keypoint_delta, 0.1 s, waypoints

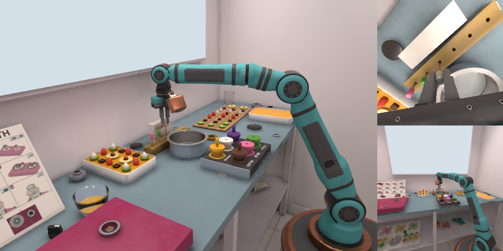R -121 398 1194, 0 100 0, 88 0 47, 14. Base. Camera 524, -1 33 94, 100 2 0

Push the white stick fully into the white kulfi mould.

R530443486512500505488500492 B500500500
